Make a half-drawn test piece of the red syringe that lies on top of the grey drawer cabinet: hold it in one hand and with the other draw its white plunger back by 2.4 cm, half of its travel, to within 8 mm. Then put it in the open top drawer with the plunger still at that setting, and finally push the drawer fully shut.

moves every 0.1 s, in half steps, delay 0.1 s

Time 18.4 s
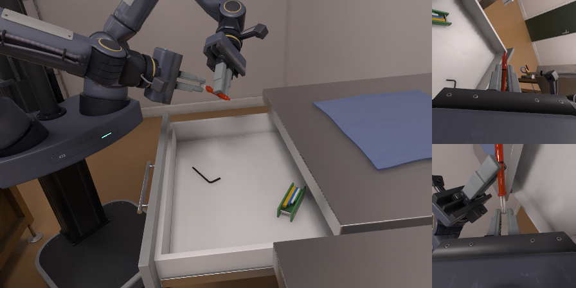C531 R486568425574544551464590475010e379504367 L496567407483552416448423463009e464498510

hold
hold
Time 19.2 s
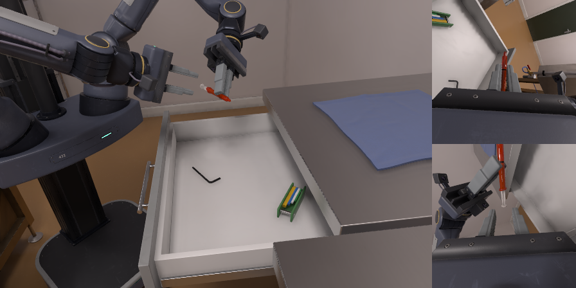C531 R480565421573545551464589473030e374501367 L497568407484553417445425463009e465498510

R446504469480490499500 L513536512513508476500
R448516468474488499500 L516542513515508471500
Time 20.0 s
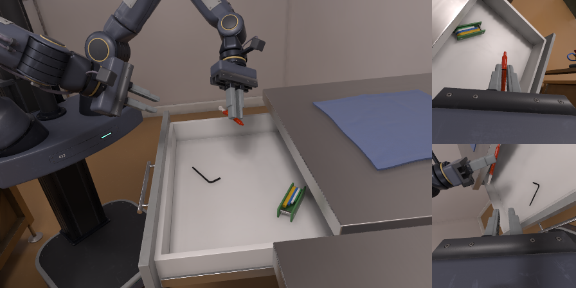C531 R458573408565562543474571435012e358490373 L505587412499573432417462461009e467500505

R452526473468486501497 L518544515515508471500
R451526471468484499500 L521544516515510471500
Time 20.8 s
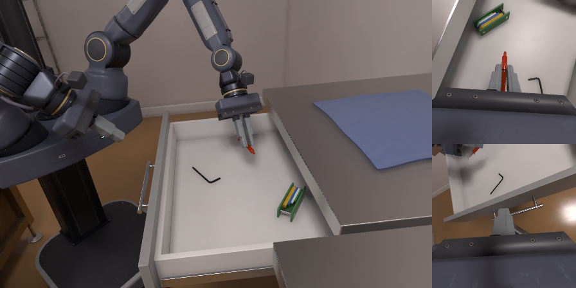C531 R439587396559578523493534406000e349486379 L513611418518581445405499467009e473505496

R499576492470488500500 L498568501
R511584496472488499500 L499552503500500500500
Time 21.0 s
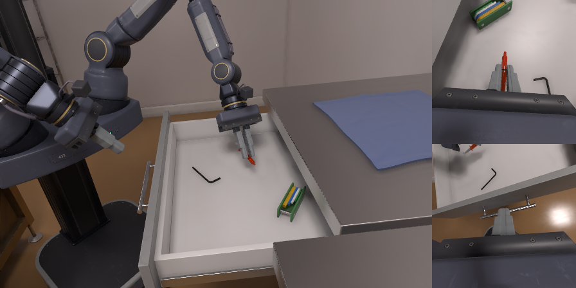C531 R439594394558580517497523403000e353487378 L513620417519581445406500467009e477510494

R515584499474488499500 L498536501
R513576500476490498500 L498522501
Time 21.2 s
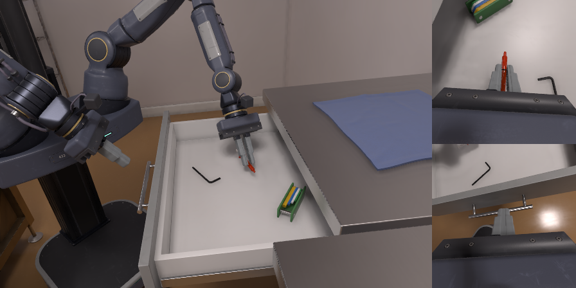C531 R440603394557581512502513401000e362490376 L513625418519581445406500467009e480515494

R508558499480492499500e567534492 L498510501
R506538500487494500500
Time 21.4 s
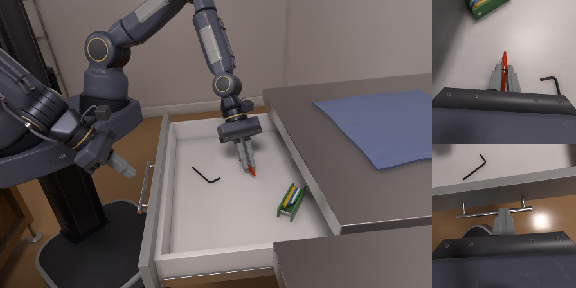C531 R442611394557582507506504400000e371494375 L513627418519581445406500467009e481517494

R502520499
R500506500
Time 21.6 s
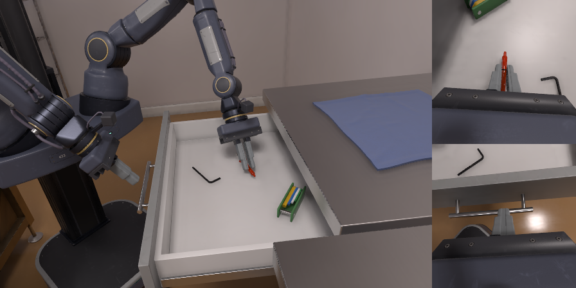C531 R443615394557582505508501400000e376497374 L513627418519581445406500467009e481517494

hold
hold
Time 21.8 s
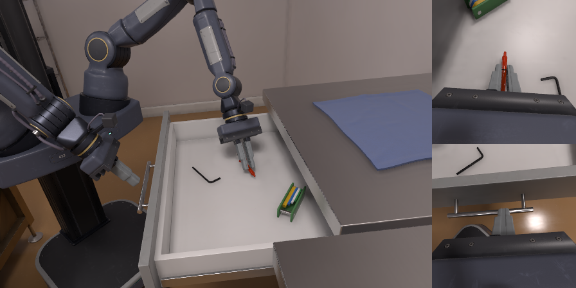C531 R443615394557582505508501400000e377497374 L513627418519581445406500467009e481517494

L498502501
L498506501
L498508501
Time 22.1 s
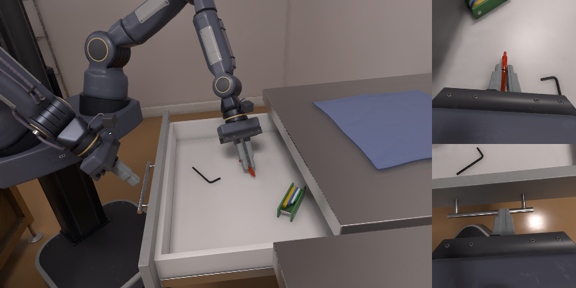C531 R443615394557582505508501400000e377497374 L513628418519581445406500467009e482518494

L497508499
L497508499
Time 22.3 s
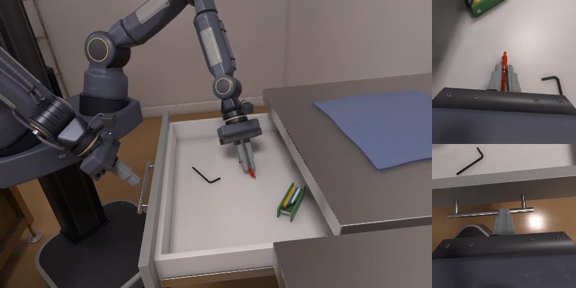C531 R443615394557582505508501400000e377497374 L513629418519581445406500467009e482518494

L498510501
L501510502
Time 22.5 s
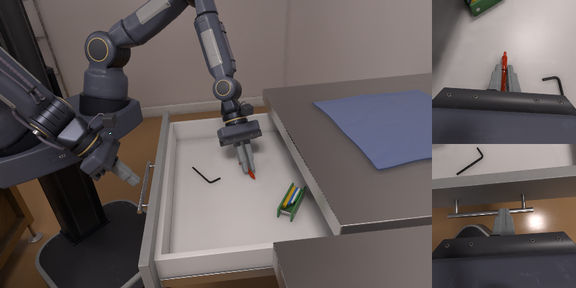C531 R443615394557582505508501400000e377497374 L512630417519581445406500467009e482519493

L500508500
L498498501
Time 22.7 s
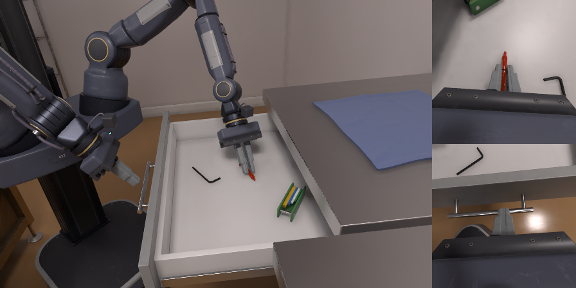C531 R443615394557582505508501400000e377497374 L513630417519581445406500467009e483520493

hold
hold
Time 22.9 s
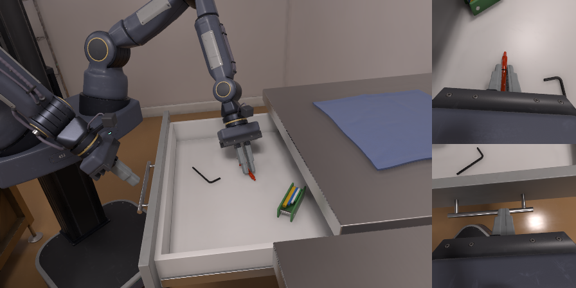C531 R443615394557582505508501400000e378497374 L513630417519581445406500467009e483520493

hold
hold
hold
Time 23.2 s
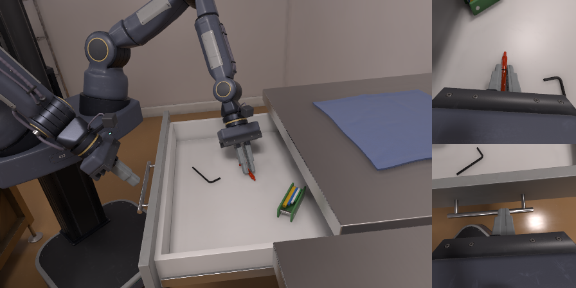C531 R443615394557582505508501400000e377497374 L513630417519581445406500467009e483520493

L498498501500500500517
hold
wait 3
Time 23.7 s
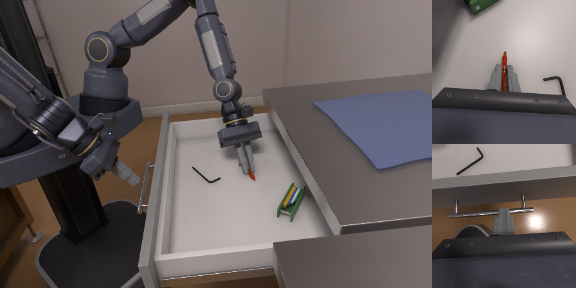C531 R443615394557582505508501400000e377497374 L513630417519581445406500467012e483520493

hold
L498496501
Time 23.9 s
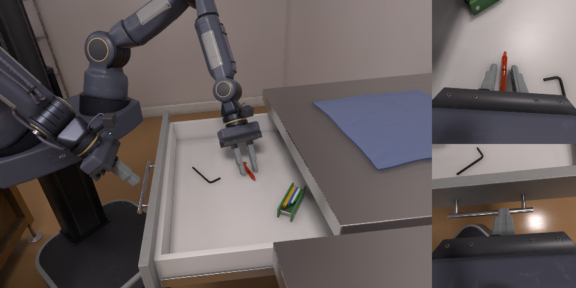C531 R443615394557582505508501400000e377497374 L513630417519581445406500467026e483520493

L498492501
L498482501
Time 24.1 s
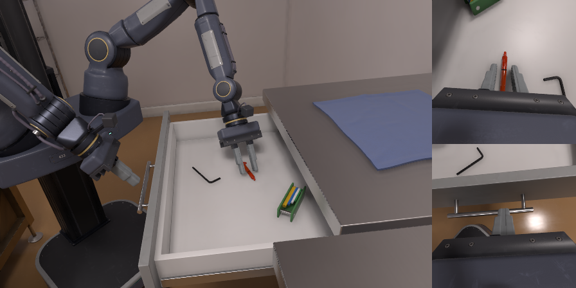C531 R443615394557582505508501400000e377497374 L513630418519581445406500467026e483520493

L498466501
L497448503
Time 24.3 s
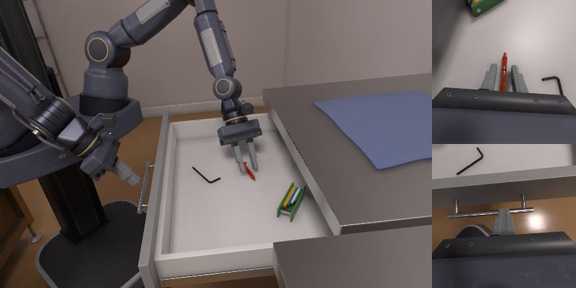C531 R443615394557582505508501400000e377497374 L513628418519581445406500467026e482519494

L497430503
L497416503
